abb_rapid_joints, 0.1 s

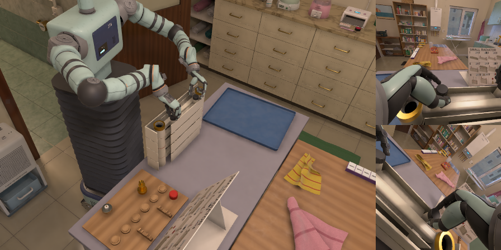R joints 81 57 -86 121 76 -96 131, 454 -153 1098, 0 0 -100, 97 -23 0, 12, tips 13 22 104, 13 57 106, 5 37 53. L joints 43 40 -48 107 54 -53 98, 495 16 1099, 0 -74 -67, -100 0 0, 21, tips 13 -15 104, 13 -63 105, 5 -36 62. Torso joints 406. Base. Camera 821 -1034 1968, -23 68 -69, 93 36 4
T_ROB_R: MoveAbsJ [80.6,57.1,-86.3,120.8,76.3,-95.6,131.3], vmax, fine, tool0;
T_ROB_R: g_MoveTo 11.9;
T_ROB_R: Set_thumb [12.5,22.3,104.1];
T_ROB_R: Set_index [13.1,56.7,105.9];
T_ROB_R: Set_middle [5.3,36.9,53.2];
T_ROB_L: MoveAbsJ [43.1,40.2,-48.0,106.6,53.6,-52.6,98.3], vmax, fine, tool0;
T_ROB_L: g_MoveTo 21.4;
T_ROB_L: Set_thumb [12.7,-15.5,104.3];
T_ROB_L: Set_index [12.8,-62.8,105.5];
T_ROB_L: Set_middle [5.4,-36.2,61.9];
Set_torso [406.2];
Set_base [0.0,0.0,0.0];

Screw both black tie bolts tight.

T_ROB_R: MoveAbsJ [82.5,54.6,-87.7,119.8,81.2,-102.3,141.6], vmax, fine, tool0;
T_ROB_R: g_MoveTo 0.0;
T_ROB_R: Set_thumb [14.9,31.2,102.0];
T_ROB_R: Set_index [14.3,43.4,102.3];
T_ROB_R: Set_middle [5.3,36.9,53.0];
T_ROB_L: MoveAbsJ [42.9,40.2,-48.0,106.9,53.4,-52.7,98.4], vmax, fine, tool0;
T_ROB_L: Set_thumb [12.7,-15.3,104.3];
T_ROB_L: Set_index [12.8,-62.0,105.4];
T_ROB_L: Set_middle [5.4,-36.2,62.0];
Set_base [0.0,-0.2,0.0];
